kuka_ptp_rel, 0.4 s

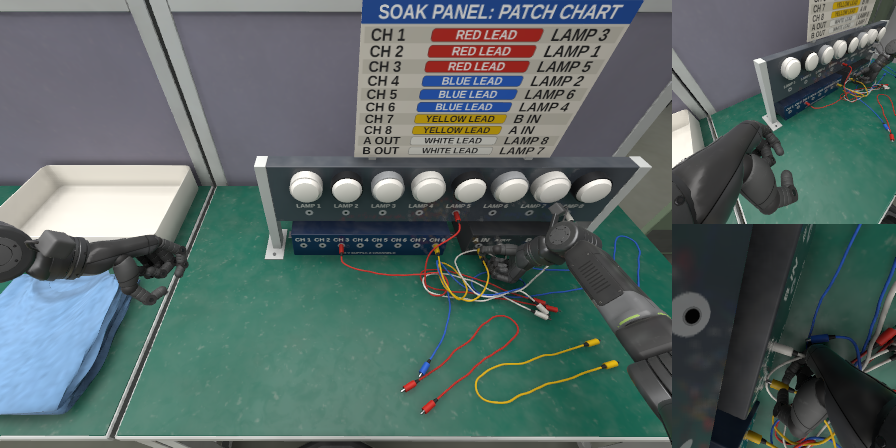R joints 36 41 -31 53 76 -63 95, 559 -369 836, 42 80 -42, 0 -47 -89, 1, tips 18 35 106, 18 56 108, 7 46 63, -10 44 55, -22 42 51. L joints -4 69 2 120 92 -60 16, 351 274 1028, -21 -46 -86, -95 32 6, 13, tips 17 -27 106, 18 -66 108, 6 -43 75, -10 -40 66, -22 -39 60. Torso joints 394. Base. Head 0 47. Camera 70 0 1486, 68 0 -73, 0 -100 0

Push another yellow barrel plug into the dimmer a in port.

R: PTP_REL {A1 1.28, A2 -0.69, A3 -0.09, A4 -1.91, A5 -0.13, A6 -0.32, A7 -0.91}
R: GRIP(0.0)
R: SET_thumb({thumb_x 1.2, thumb_y 6.3, thumb_z -5.1})
R: SET_index({index_x 1.5, index_y -6.0, index_z -5.0})
L: PTP_REL {A1 0.10, A2 -0.02, A3 -0.10, A4 -0.03, A5 -0.02, A6 -0.02, A7 0.01}
L: GRIP(12.8)
